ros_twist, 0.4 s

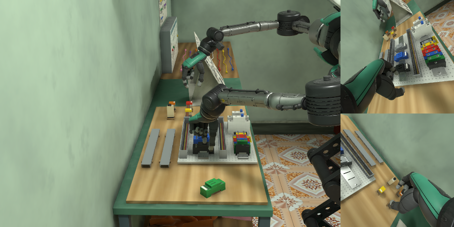R 589 -321 151, 0 1 -100, 94 35 1, 23, tips 15 20 124, 15 73 125, 6 43 75, -10 40 66, -22 39 60. L 529 99 90, 1 0 -100, -36 93 0, 25, tips 15 -19 124, 15 -75 126, 6 -43 74, -10 -40 66, -21 -40 59. Base. Camera 528 1253 664, 9 -92 -38, -100 -8 -5

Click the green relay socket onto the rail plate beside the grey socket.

right_twist: {linear: {x: 0.000, y: 0.000, z: 0.000}, angular: {x: 0.00, y: 0.00, z: 0.00}}
right_gripper: {position: 0.023}
right_thumb: {thumb_x: 0.000, thumb_y: 0.000, thumb_z: 0.000}
right_index: {index_x: 0.000, index_y: 0.000, index_z: 0.000}
right_middle: {middle_x: 0.000, middle_y: 0.000, middle_z: 0.000}
right_ring: {ring_x: 0.000, ring_y: 0.000, ring_z: 0.000}
right_little: {little_x: 0.000, little_y: 0.000, little_z: 0.000}
left_twist: {linear: {x: -0.022, y: 0.264, z: 0.002}, angular: {x: -0.01, y: -0.01, z: 0.55}}
left_gripper: {position: 0.025}
left_thumb: {thumb_x: 0.000, thumb_y: 0.000, thumb_z: 0.000}
left_index: {index_x: 0.000, index_y: 0.000, index_z: 0.000}
left_middle: {middle_x: 0.000, middle_y: 0.000, middle_z: 0.000}
left_ring: {ring_x: 0.000, ring_y: 0.000, ring_z: 0.000}
left_little: {little_x: 0.000, little_y: 0.000, little_z: 0.000}
cmd_vel: {linear: {x: 0.000, y: 0.000}, angular: {z: 0.000}}
